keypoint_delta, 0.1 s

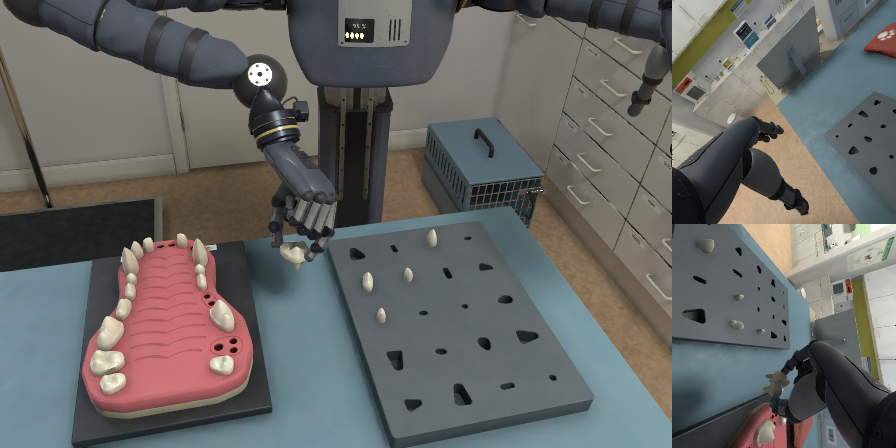R -44 547 631, -25 87 -43, 88 2 -47, 21, tips 15 21 124, 15 71 125, 6 44 68, -10 41 60, -21 40 54. L 381 357 621, 0 100 0, -8 0 100, 96, tips 15 12 123, 21 -106 124, 4 -106 125, -13 -107 122, -28 -104 102. Base. Camera 682, 1 63 78, 100 -2 0

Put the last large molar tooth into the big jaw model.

R466500476533500478511499501t501508499i500493499m500500498r500501499l500500499 L502501500 B500500500
